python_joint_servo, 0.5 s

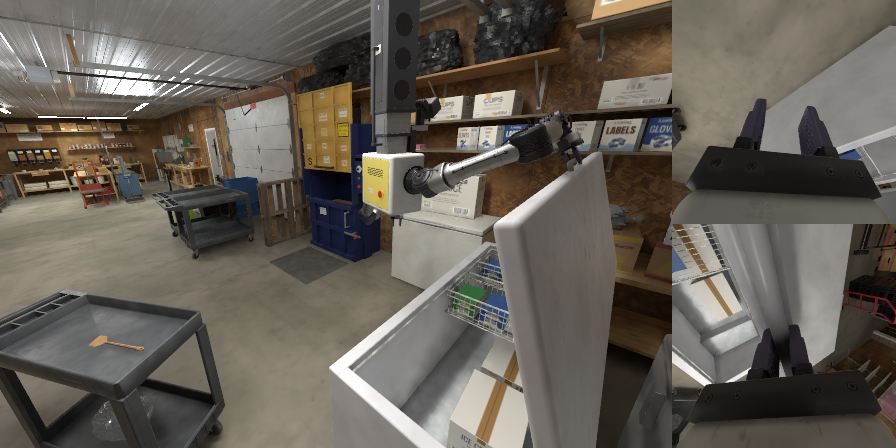R joints 141 59 -124 93 82 -101 0, 519 -498 943, 21 -48 -85, 33 -78 52, 16. L joints 1 28 18 90 27 -100 47, 388 521 394, 0 0 -100, 89 -46 0, 42. Torso joints 607. Base. Camera -713 -1158 1072, 32 89 -32, 94 -35 -4
right.servo_j([2.458, 1.032, -2.166, 1.629, 1.438, -1.765, -0.004])
right.gripper.move(0.016)
left.servo_j([0.026, 0.490, 0.314, 1.569, 0.465, -1.741, 0.817])
left.gripper.move(0.042)
torso.move(0.607)
base.move(0.000, 0.000, 0.000)

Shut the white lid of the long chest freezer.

right.servo_j([2.429, 0.984, -2.137, 1.976, 1.543, -1.808, 0.395])
right.gripper.move(0.000)
left.servo_j([0.025, 0.491, 0.315, 1.569, 0.465, -1.741, 0.816])
